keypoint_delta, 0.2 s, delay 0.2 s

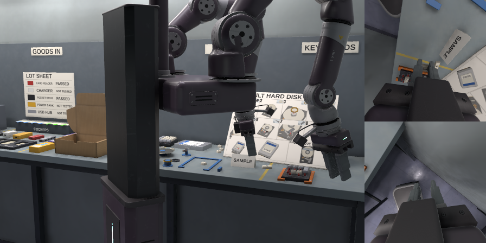R 421 296 998, 31 95 5, 43 -10 -90, 28. L 250 318 1350, 21 98 4, 17 -8 98, 17. Base. Camera 1245, 0 15 99, 100 0 0

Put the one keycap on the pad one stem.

R501500500500501500500501500 L591505453495503486486501498 B500500500
